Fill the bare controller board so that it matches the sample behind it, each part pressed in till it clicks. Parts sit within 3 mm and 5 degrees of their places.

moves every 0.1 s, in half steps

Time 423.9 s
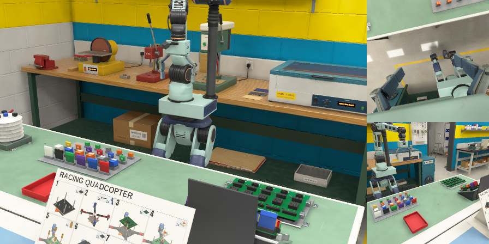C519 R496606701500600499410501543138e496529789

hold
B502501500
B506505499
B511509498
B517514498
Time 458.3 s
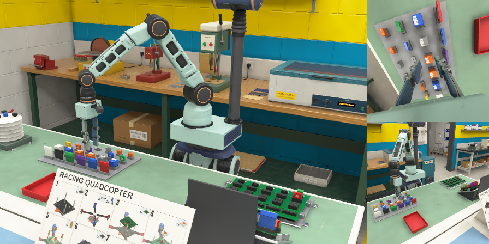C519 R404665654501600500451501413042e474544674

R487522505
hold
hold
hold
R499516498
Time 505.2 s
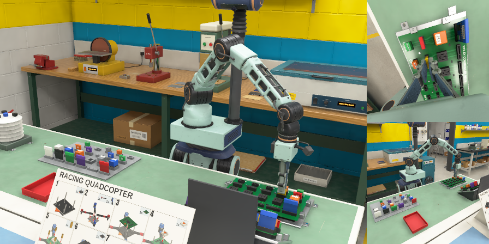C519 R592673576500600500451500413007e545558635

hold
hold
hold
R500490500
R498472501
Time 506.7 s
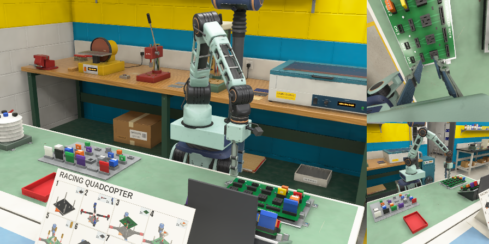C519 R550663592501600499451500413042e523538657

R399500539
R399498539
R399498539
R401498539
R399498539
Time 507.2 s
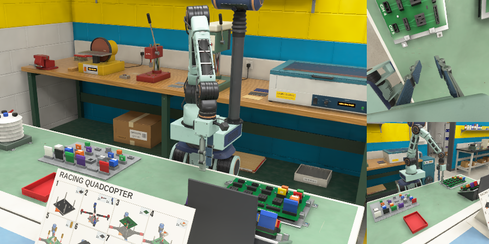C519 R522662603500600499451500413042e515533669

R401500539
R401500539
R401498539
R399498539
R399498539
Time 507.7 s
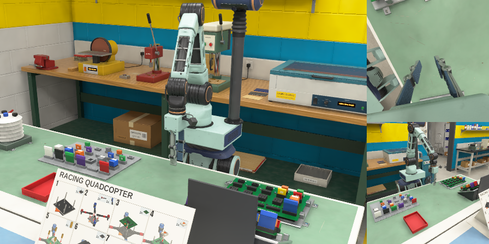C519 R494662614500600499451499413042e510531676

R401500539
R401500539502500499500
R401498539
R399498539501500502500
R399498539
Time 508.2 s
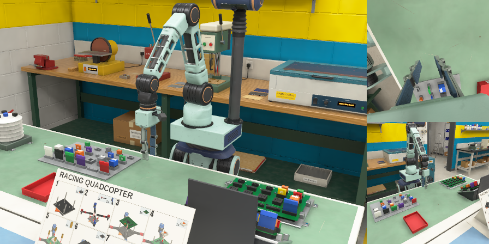C519 R467662625501600500451500413042e503532678

R401498537
R401500539
R401502539
R407508537
R418514532
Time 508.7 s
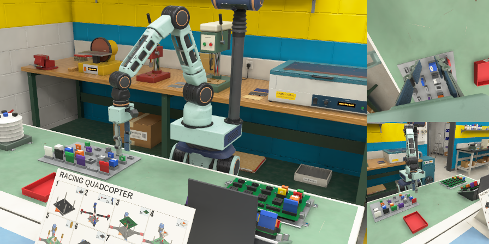C519 R440662636501600500451500413042e492535677

R440520522
R466524513
R489520504
R498510501
hold
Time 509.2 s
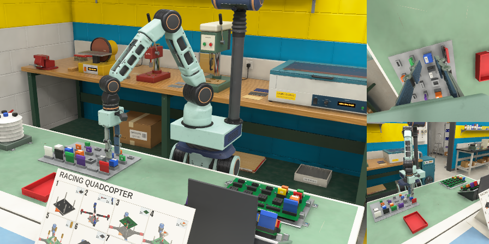C519 R431667639500600500451500413042e485538675

hold
R499516498
R499532498
R499538498e484514480
R502534499
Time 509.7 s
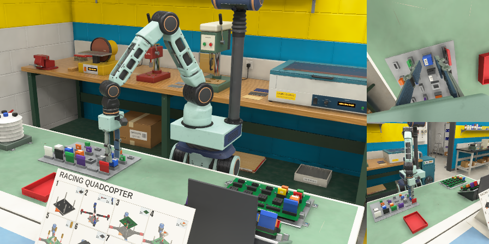C519 R431673639500600500451500413042e483540672

R502526499
R500516500
hold
R500502500
R500500500500500500460
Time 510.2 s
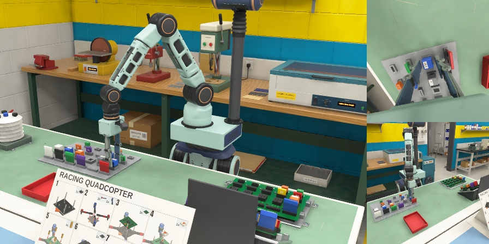C519 R431676639500600500451500413042e481541671

R500500500500500500460
R500500500500500500460
R500500500500500500464
hold
hold
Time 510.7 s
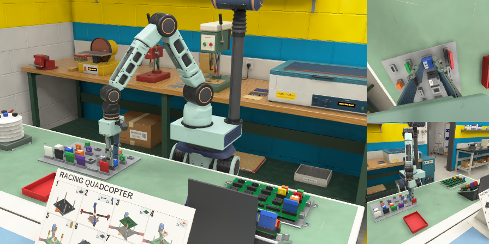C519 R431676639500600500451500413027e481541671

hold
hold
R500480500
R502454499
R509428497
R523416492
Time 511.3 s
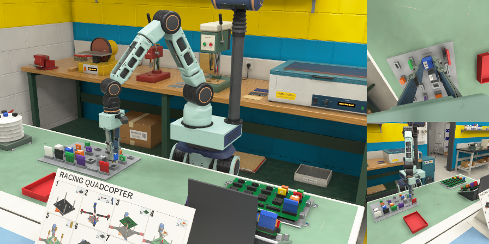C519 R432667639500600500451500413027e486538674

R551430477
R578456463
R594482454
R600498452
R602504454
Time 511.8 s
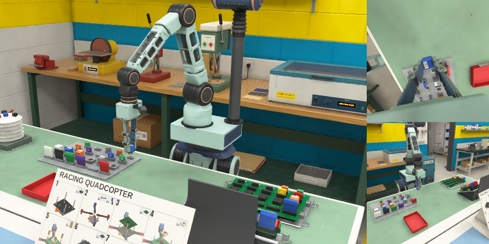C519 R453657629499600500451500413027e501532679

R600504454
R600506452
R600504452
R602504454
R600504452
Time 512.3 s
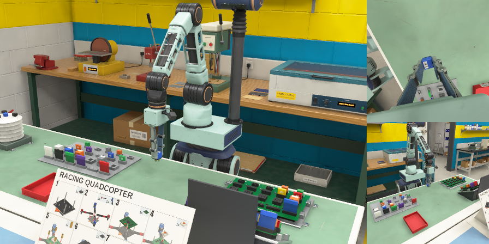C519 R481658616500600500451500413027e508531677

R600506452
R600506452
R602504452
R600504454
R600504452
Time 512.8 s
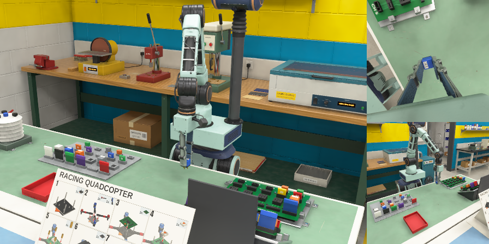C519 R509659603500600500451500413027e512533670

R600504452
R602504452
R600504454
R600504454
R602504452
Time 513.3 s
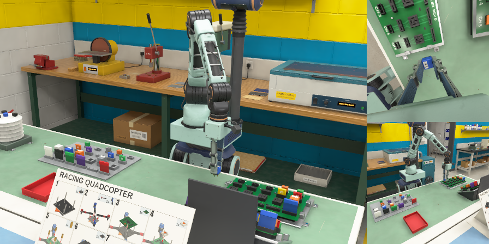C519 R536660589500600500451500413027e518538657

R600504452
R600504452
R600504452
R600506452
R600506454e554542456
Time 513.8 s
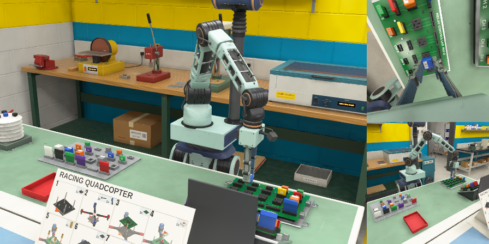C519 R564662576500600501451501413027e529547643

R598508455
R589514458
R574522464
R547526476
R522526490
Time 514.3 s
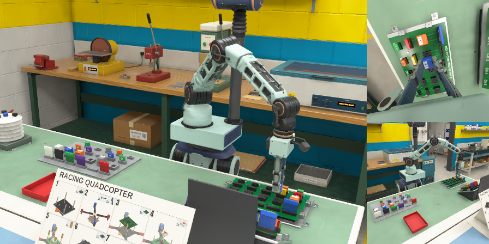C519 R586667566500600501451501413027e542560633

R505514496
hold
R500500500
hold
hold
R498506501
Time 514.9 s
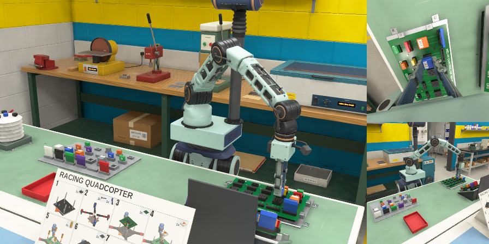C519 R587668566501600500451500413027e542561632

R497510499
R497512499
R500514500
R500518500
R500520500
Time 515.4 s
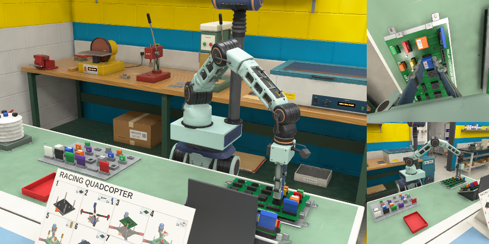C519 R587672566501600500451500413027e543562631

R500524500
R500530500
R500528500
hold
R500512500
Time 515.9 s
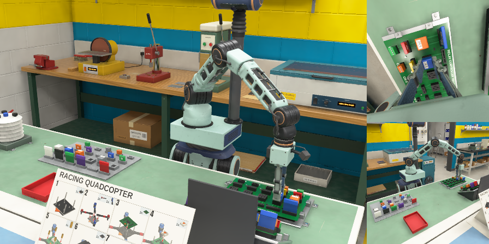C519 R587673566501600500451500413027e543563630

R500502500
R500500500
hold
hold
R500500500500500500515
hold
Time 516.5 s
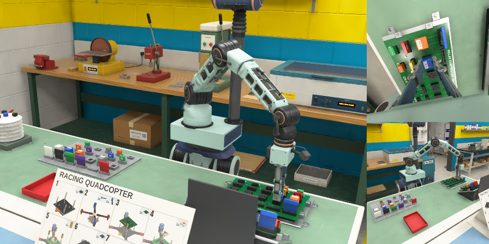C519 R587673566500600500451500413027e543563631

hold
hold
hold
hold
R500490500
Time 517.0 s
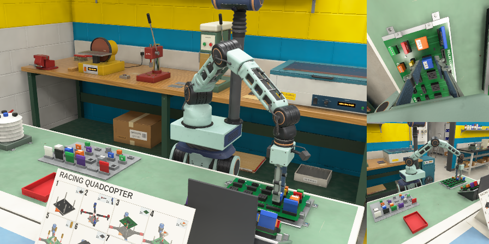C519 R587673566500600500451500413042e543563631

R500470500
R485456506
R459456517
R431464528
R413478535
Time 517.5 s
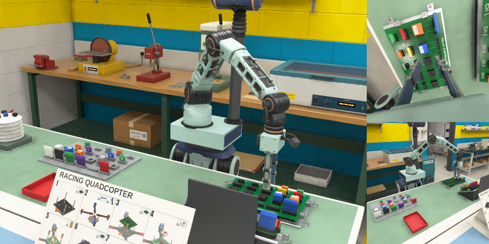C519 R576663570501600499451500413042e537554637

R404492540
R402498541
R400498541503500501480
R402498541
R399500539
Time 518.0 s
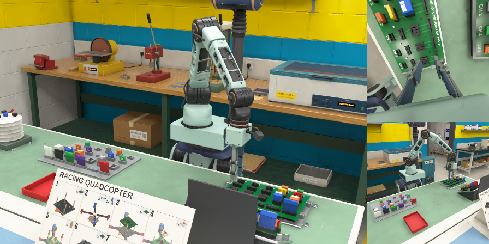C519 R548662581501600500451500413029e523543648

R401500539
R402498541
R400498541
R400498541
R400500541
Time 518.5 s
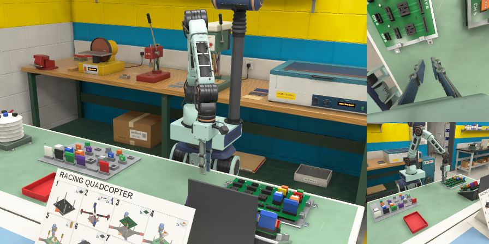C519 R521662593501600500451500413022e514537660

R402500541
R401498539
R399498539
R400498541
R400498541
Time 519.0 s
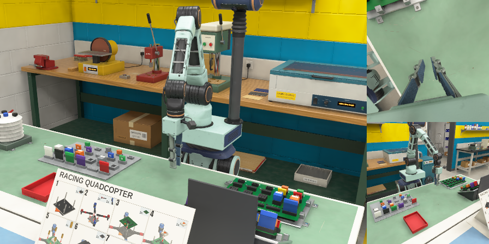C519 R493661604501600500451500413022e507534668

R400500541
R401500539
R399498539
R402498541
R400500541
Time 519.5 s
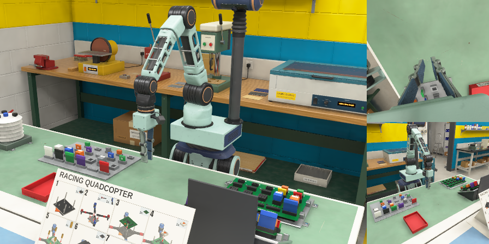C519 R466661615501600500451500413022e500534673

R402500541
R399498539
R399498539
R400500541
R400498541
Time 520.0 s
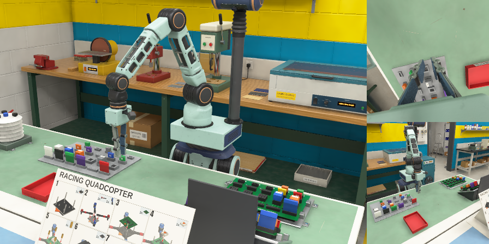C519 R438661627501600500451500413022e490537674

R401498539
R402498541
R402500541
R399500539e452524498
R399498539e451528499
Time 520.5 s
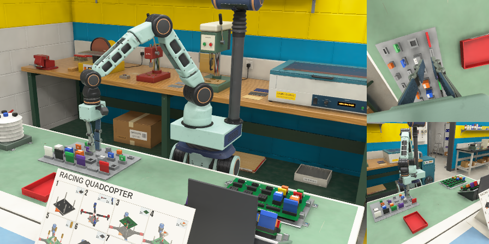C519 R410660638500600500451501413022e476543674

R402500541e446532503
R400502541e445538506
R407506537498502501500e445540506
R416514533
R439520525
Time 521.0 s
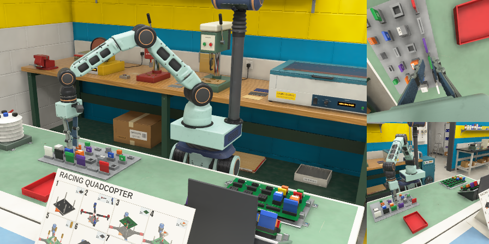C519 R386662648501600500451500413022e461553675

R467526514
R489520504
hold
hold
hold
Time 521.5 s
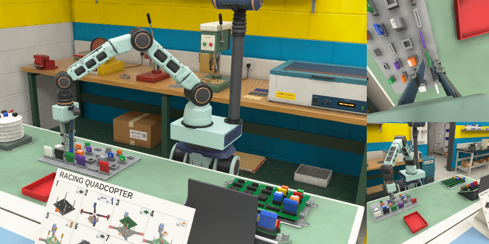C519 R383666649500600500451500413022e457557676

hold
R499516498
R499530496500498500500
R499530496
R499520498
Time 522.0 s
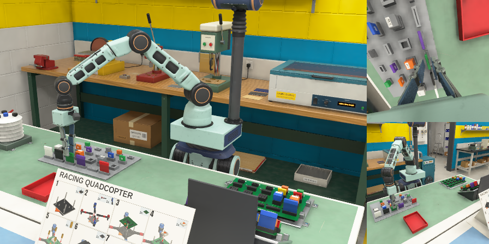C519 R383671649500600500451500413022e455559675

R502510499
hold
hold
R500500500500500500478
hold
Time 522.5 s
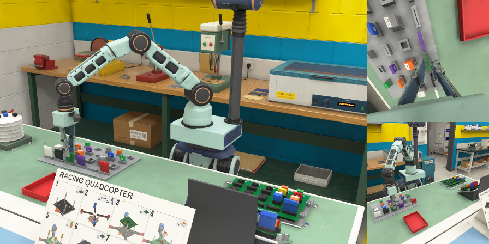C519 R383672649500600500451500413015e455559675

hold
hold
hold
hold
hold
hold
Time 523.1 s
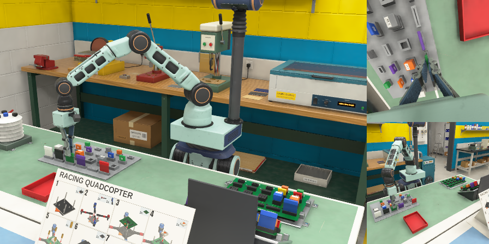C519 R383672649500600500451500413006e455559675

R500480500
R500456500
R504426499
R513408495
R529402487
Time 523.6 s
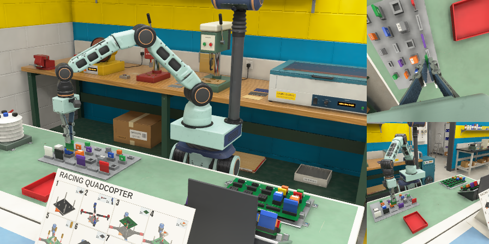C519 R385654648500600500451499413006e461553677

R547414478
R568442466502500499500
R585472458
R594492454
R598504455
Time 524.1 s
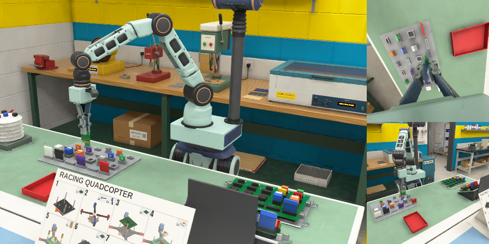C519 R406644637499600500451500413006e477542677

R598508455
R596508454
R596508454
R598508453
R598508455
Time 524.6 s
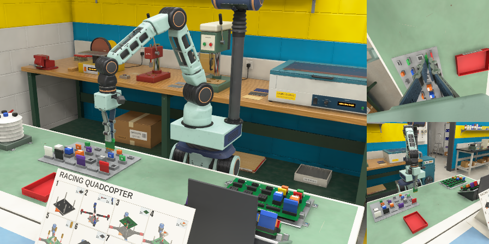C519 R433646624500600500451500413006e490535676

R597508456
R596508454
R596508454500500500500
R596508454
R598508453
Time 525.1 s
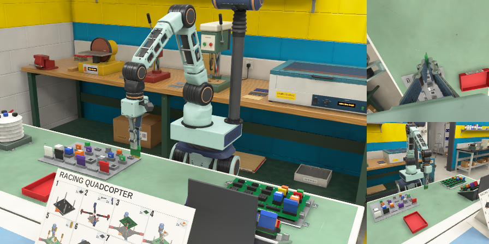C519 R460648612499600500451500413006e500533676

R598508455
R597508456
R596510454
R596510454
R596508454
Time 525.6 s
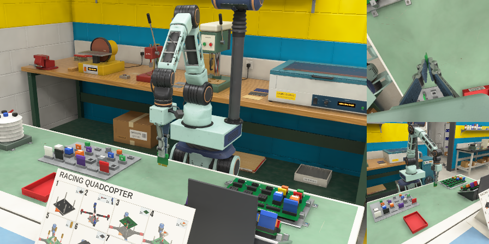C519 R487651599499600500451500413006e505533671

R596506454
R598508453
R598508453
R596508454
R596508454
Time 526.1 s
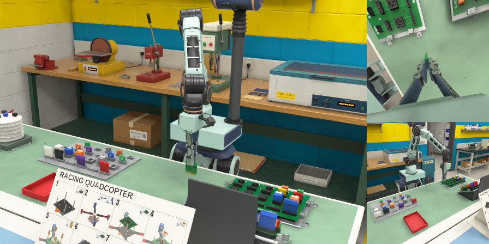C519 R514653586500600501451500413006e509536662

R598510455
R598508455
R596508454
R596508454
R596508454
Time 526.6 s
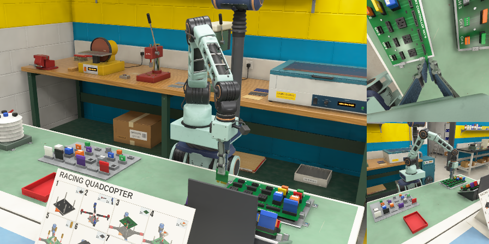C519 R541655574500600501451501413006e517543648

R596508454
R597508456
R597508456
R596510454
R596514454
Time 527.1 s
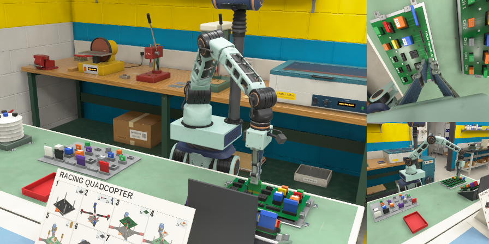C519 R567658561500600501451501413006e529554635

R585520460
R571524467
R541528478
R517526489
R503514497
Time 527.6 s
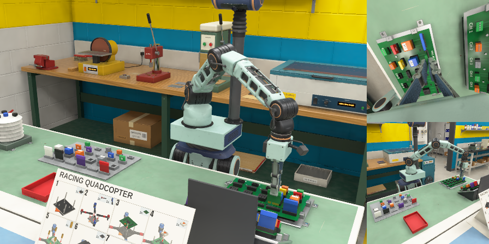C519 R580664555500600500452500413006e539566627

R500504500
R500500500
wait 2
R500504500
R499510498
R499512498
